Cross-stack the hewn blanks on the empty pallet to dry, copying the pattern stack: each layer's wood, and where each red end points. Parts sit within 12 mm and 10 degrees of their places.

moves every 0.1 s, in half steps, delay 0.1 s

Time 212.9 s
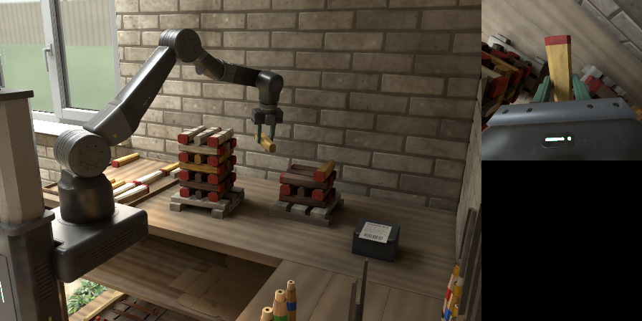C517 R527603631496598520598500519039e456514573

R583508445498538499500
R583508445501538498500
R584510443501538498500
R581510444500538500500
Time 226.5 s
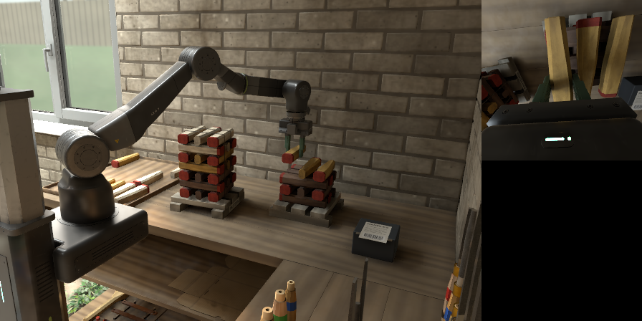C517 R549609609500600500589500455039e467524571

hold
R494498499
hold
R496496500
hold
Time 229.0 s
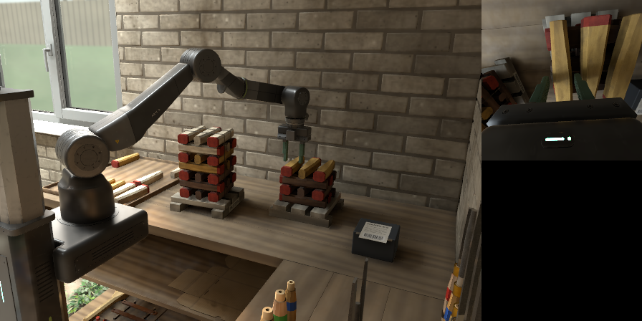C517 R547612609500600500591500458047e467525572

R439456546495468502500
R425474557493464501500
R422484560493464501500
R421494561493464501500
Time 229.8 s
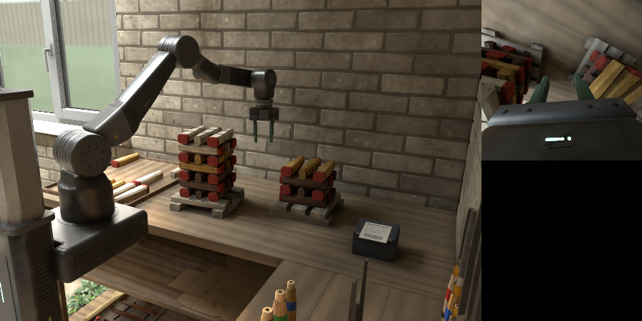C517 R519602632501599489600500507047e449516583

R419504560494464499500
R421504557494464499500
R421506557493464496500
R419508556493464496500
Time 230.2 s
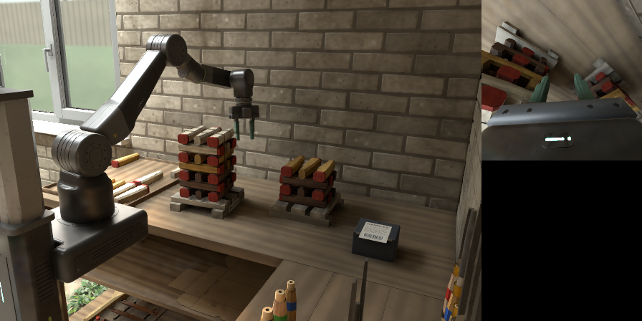C517 R502603645505599484594500534047e439516590

R418510553495464497500
R417514551495464497500
R416514548494464495500
R415518545494464495500
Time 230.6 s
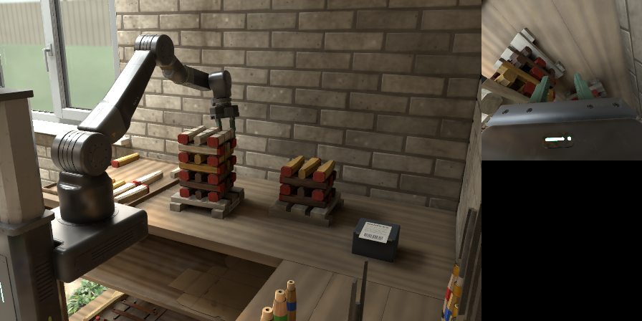C517 R484605658513597482581500558047e427516597

R414520543495464496500
R415522541495464496500
R414522540496464494500
R414524540496464494500
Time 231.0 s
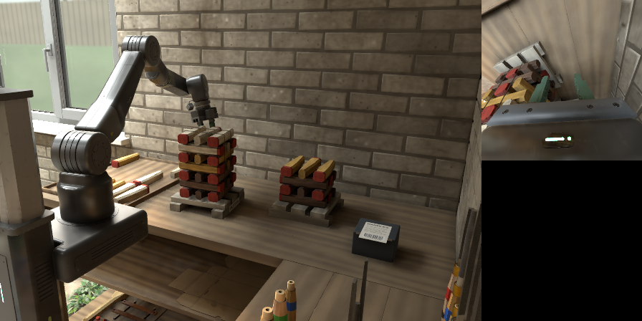C517 R465610668522596482562500578047e415517602

R414522540496464494500
R415524541498464495500
R415524541498464495500
R414524538499464493500
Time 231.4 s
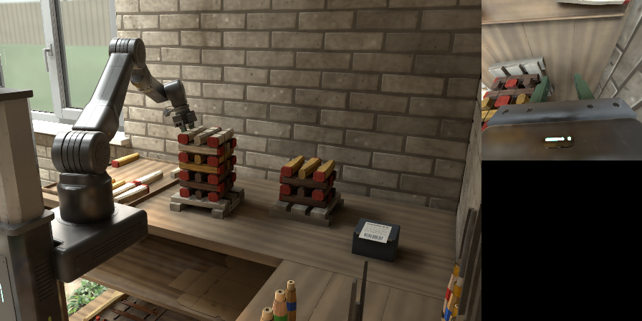C517 R446615677531594487538500593047e403519606

R414524538499464493500
R414524540499464493500
R415524541499464493500
R415526541501464494500
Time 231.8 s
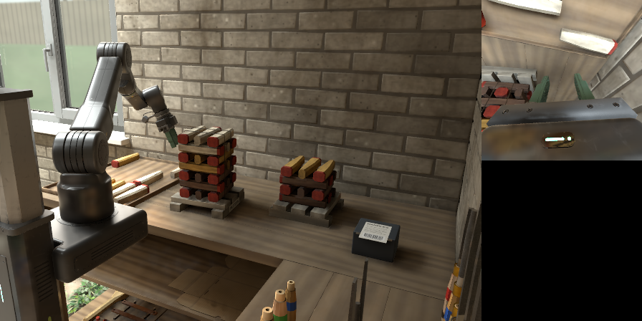C517 R427621686539592495511500599047e391524609

R415524541501464494500
R413524542502462492500
R413524542504462493500
R414526540503464495500
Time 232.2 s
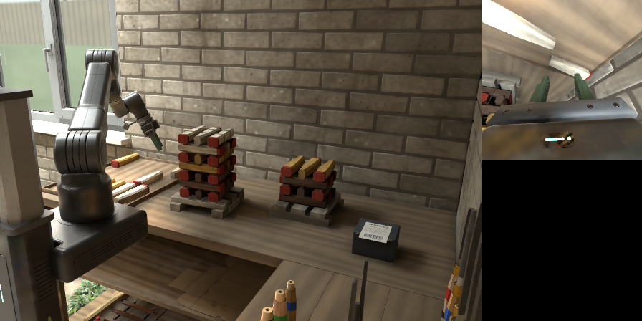C517 R408627696544590507483501599047e379530612

R414526543503464495500
R413526542504464493500
R413524542505464494500
R412524544505464494500
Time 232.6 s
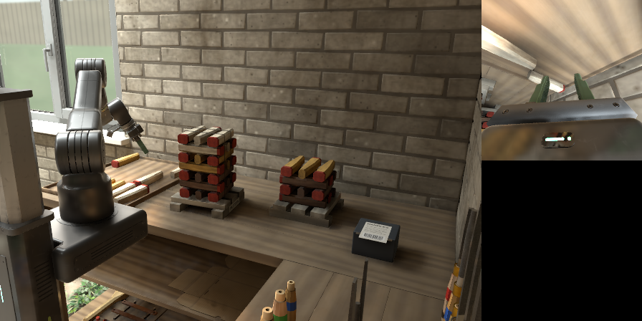C517 R388633705545587521457501590047e368537613

R412526544505464494500
R413526542505464494500
R413526542506464496500
R411526541506462496500
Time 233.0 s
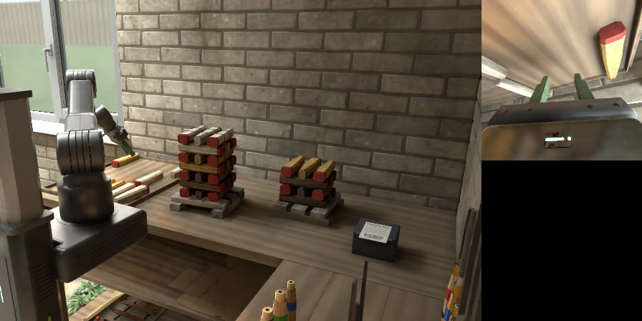C517 R369639715541584535434501575047e358547614

R416524539506462496500
R433518532508464497500
R451512523508466497500
R475504510505478498500
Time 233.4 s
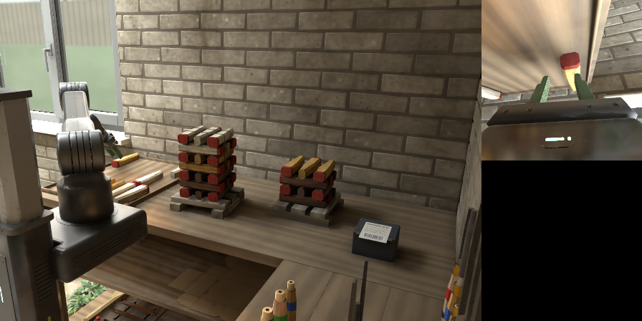C517 R351645724532581549416500554047e352557615

hold
hold
hold
hold
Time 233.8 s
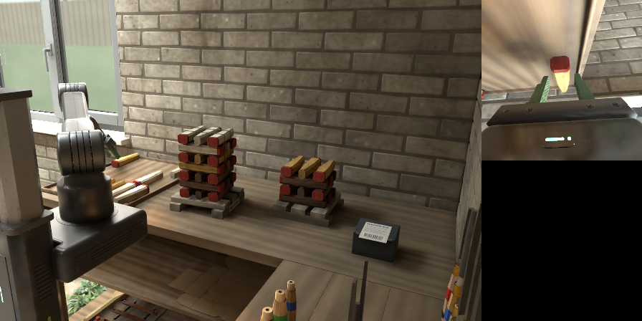C517 R347646726528579554411500545047e351558615

hold
hold
R504496497
hold
R504498497
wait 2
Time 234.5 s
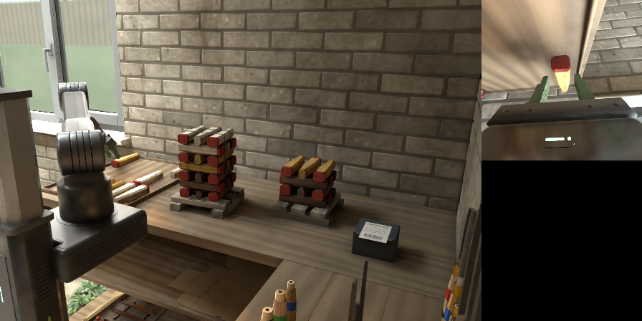C517 R348646726528579554411500545047e351557615

R505512507
R510530516
R514540522
R514536522
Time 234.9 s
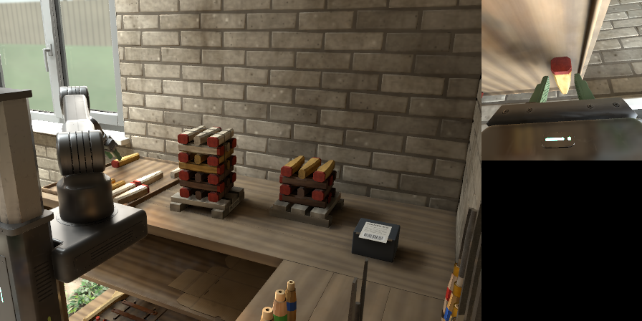C517 R349649728528580554411500545047e352562616

R510524516
R506512510
R504504502
hold
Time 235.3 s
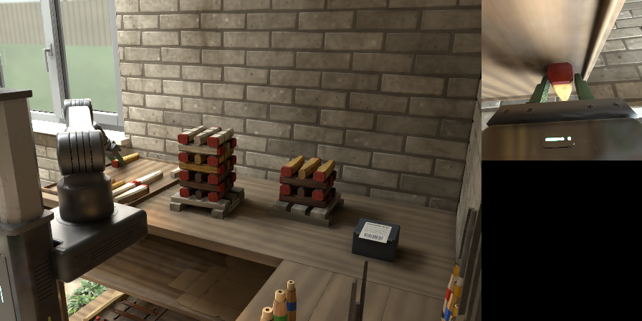C517 R351656732528580554411500545047e353573618

R501498498500500500479
hold
hold
hold
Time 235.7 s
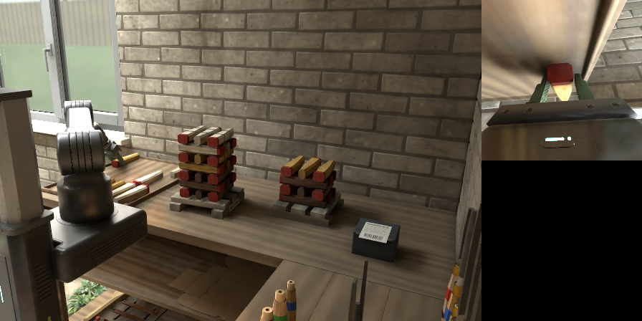C517 R351656732528580554411500546041e353574618

hold
hold
R502476496
R502452496
R507426495500504500500
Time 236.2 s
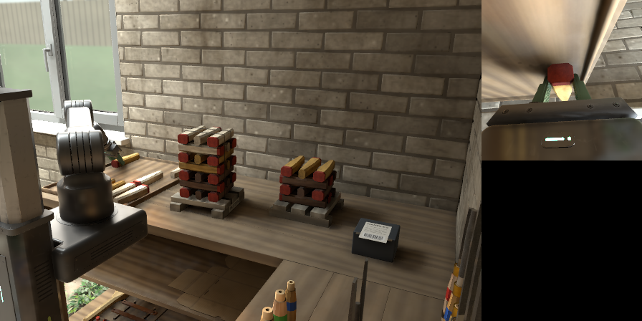C517 R351655732528580554411500545039e353572618

R516414490500508500500
R541416480502512501500
R568430466500518500500
R587446458500520500500
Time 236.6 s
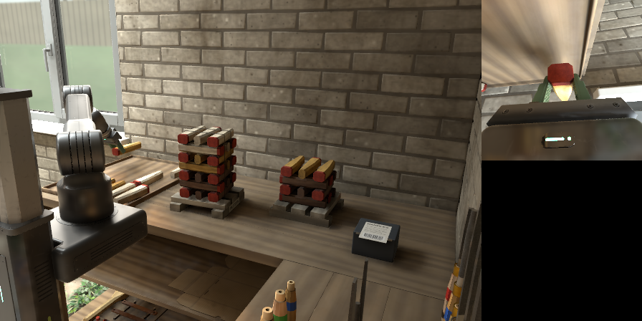C517 R355638730530580552414500550039e355557616

R594460455501520498500
R599468453501522498500
R601472454500522500500
R602476452500520500500
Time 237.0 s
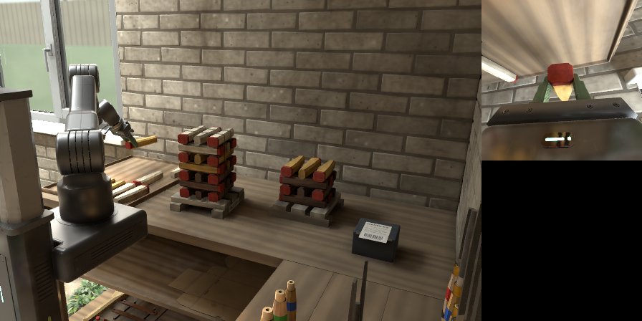C517 R375629721538580547423500563039e364540613

R602478452500520500500
R602478452500520500500
R602480452501522498500
R602480452501522498500
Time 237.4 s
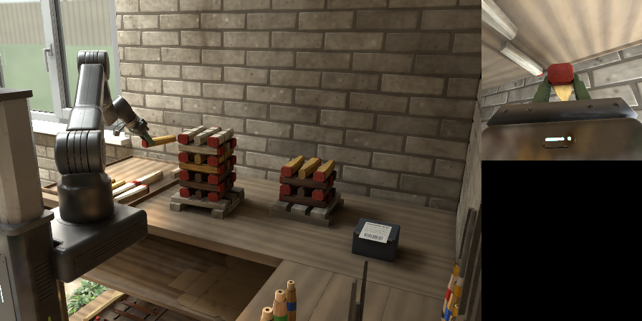C517 R398625711544580541433500574039e375529610

R602480452500520500500
R603480450500520500500
R602480452500520500500
R600482451499520497500
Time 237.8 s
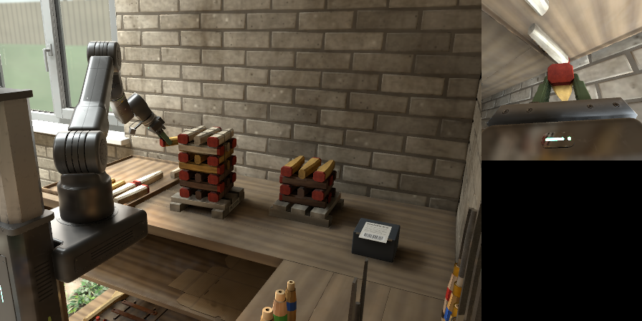C517 R420621701550580533446500584039e385521607

R600482451499520497500
R602480452500522500500
R603480450500522500500
R601482449501520498500
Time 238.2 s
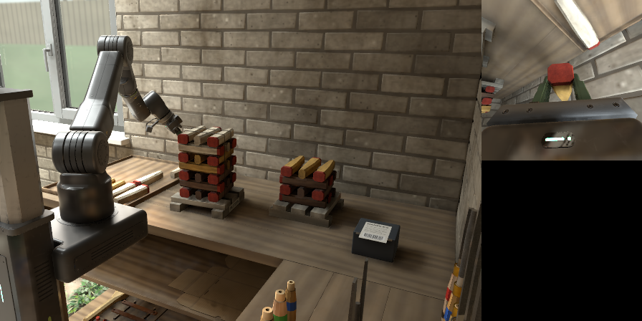C517 R443617691555580524460500591039e396517604

R600482451501520498500
R600480451500520500500
R600482451500520500500
R600482451501522498500
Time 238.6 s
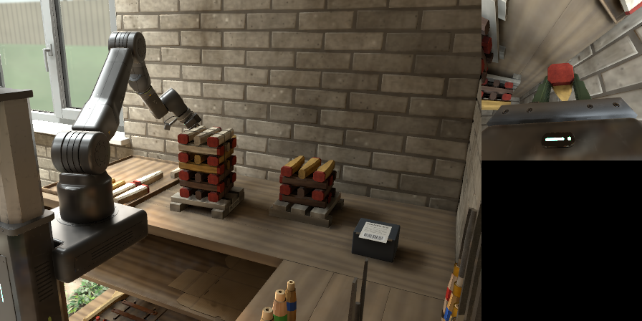C517 R465614681558580516474500597039e407514601

R599482448501522498500
R599482448500520500500
R599482448500520500500
R597482447499520497500
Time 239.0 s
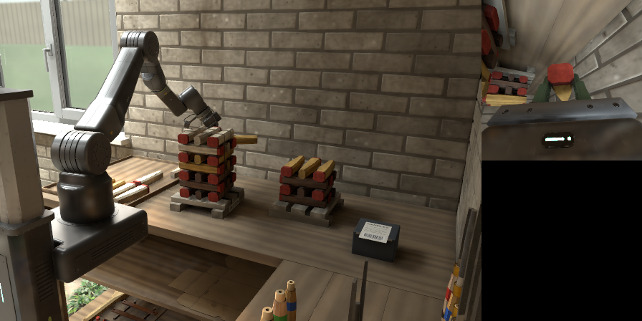C517 R487611670560580506490500599039e418513598

R596484449499520497500
R595484447500520500500
R594484444500520500500
R594484441501520498500
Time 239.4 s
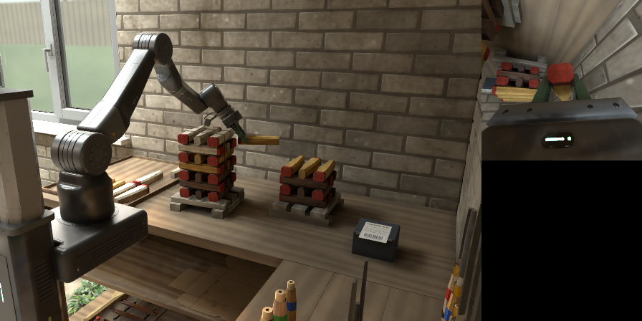C517 R509608659560580497505500600039e429515595

R592484440501520498500
R591486438501522498500
R588490434499522497500
R585492432498520499500
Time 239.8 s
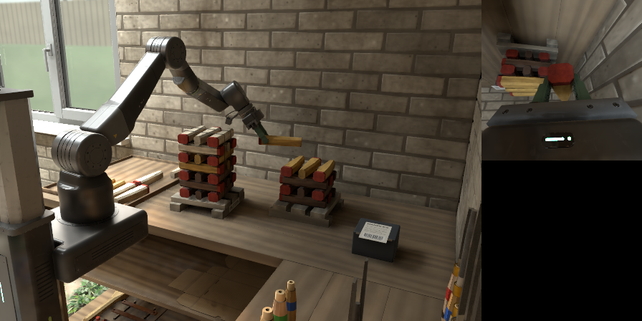C517 R529605646559580488521500598039e440518591

R584494430500520500500
R581496431501520498500
R576496435501520498500
R559496449498516499500
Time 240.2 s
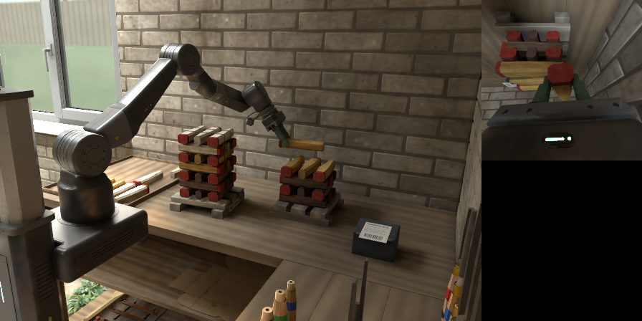C517 R551604629556580477538500593039e454525587

R538496463498510499500
R518496482499506497500
R504496493501502498500
hold
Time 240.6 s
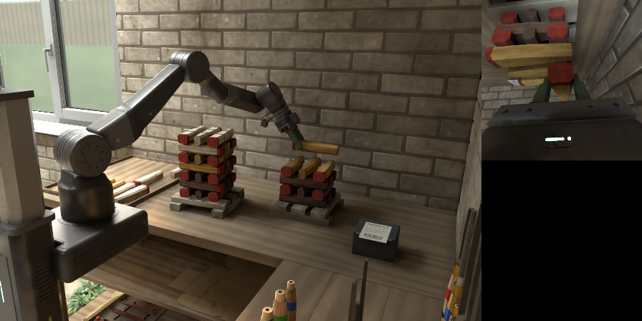C517 R558604623554580473545500590039e458528585

hold
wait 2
R496498500
R493498501
hold
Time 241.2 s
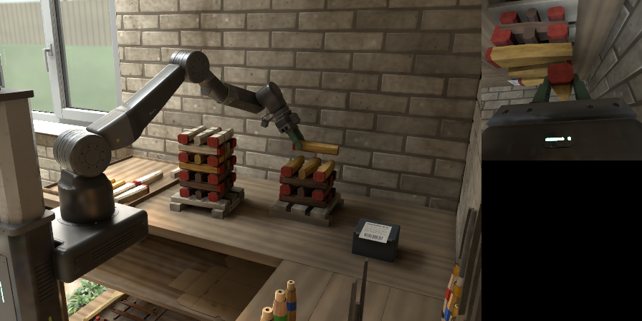C517 R558604623554580473544500590039e458528585

hold
hold
R498516499
R498534499
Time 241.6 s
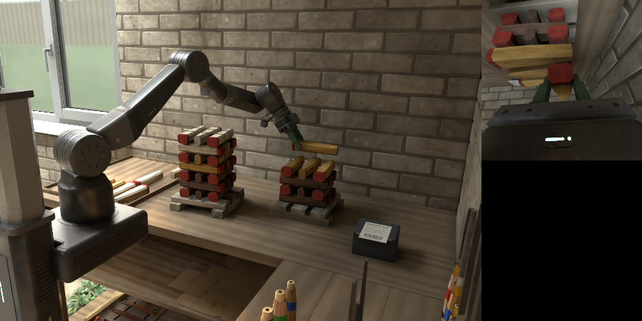C517 R558604623554580473544500590039e457528585

R498534499
R498518499500500500510
R496506498500500500508
hold
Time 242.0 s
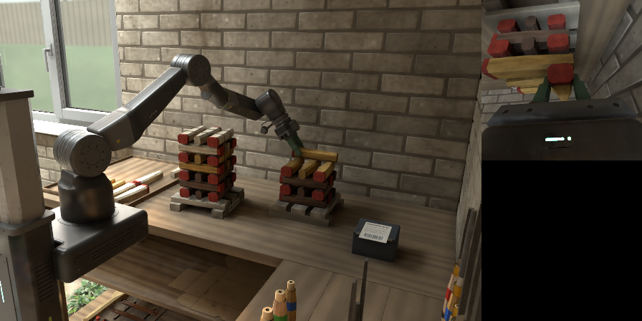C517 R558611623554580473544500590039e459531586

hold
R498498499
hold
hold
hold
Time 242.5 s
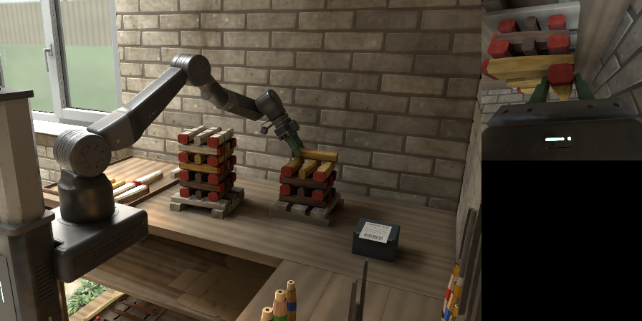C517 R558611623554580473544500590047e459531587

hold
R498476499
R496454500
R487430500500504500500
R473420500502510501500
R447424503503516504500
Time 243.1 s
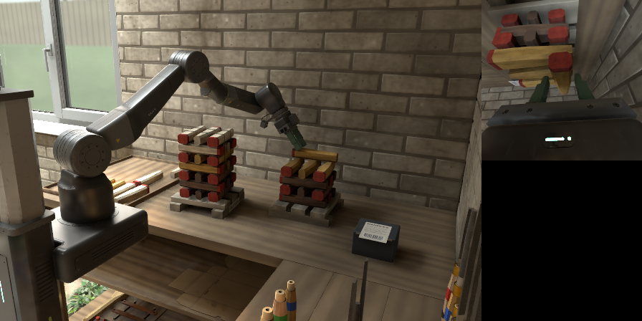C517 R557602623554580473545500589047e457527585

R421434506502520505500
R402448510502520505500
R393460510503522504500
R390468511505522504500
